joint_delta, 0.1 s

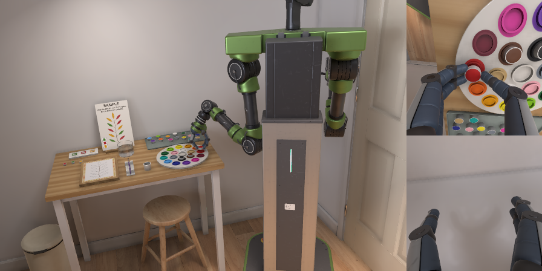R joints 0 15 138 0 -110 0, 618 -222 1156, 99 0 -13, 13 0 99, 126, tips 0 -75 146, 12 74 147, -12 74 147. L joints 54 -15 132 -35 -96 -128, 205 496 847, 0 0 -100, -45 89 0, 22, tips 0 19 144, 12 -20 146, -12 -20 146. Torso joints 576. Base. Camera -1658 30 1746, 89 21 -40, 20 -98 -7

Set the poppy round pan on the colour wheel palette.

Rt500500500i500500500m500500500 L502494485502518511502t500501500i500498500m500498500 B500500500
